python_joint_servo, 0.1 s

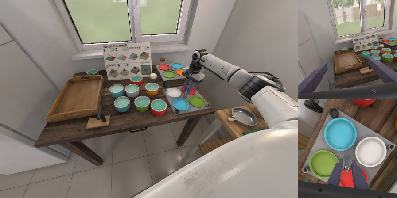R joints 63 55 -56 60 -109 92 -100, 525 -505 69, 0 0 -100, 99 17 0, 26. L joints -17 22 83 143 -75 88 -22, 312 377 339, 91 -36 -22, -37 -93 -1, 128. Torso joints 336. Base. Camera 144 -33 546, 64 -29 -72, -41 -91 0
right.servo_j([1.098, 0.966, -0.978, 1.053, -1.894, 1.603, -1.738])
right.gripper.move(0.026)
left.servo_j([-0.304, 0.390, 1.442, 2.502, -1.307, 1.530, -0.375])
left.gripper.move(0.128)
torso.move(0.336)
base.move(0.000, 0.000, 0.000)

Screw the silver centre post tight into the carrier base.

right.servo_j([1.111, 0.965, -0.999, 1.043, -1.882, 1.601, -2.007])
right.gripper.move(0.000)
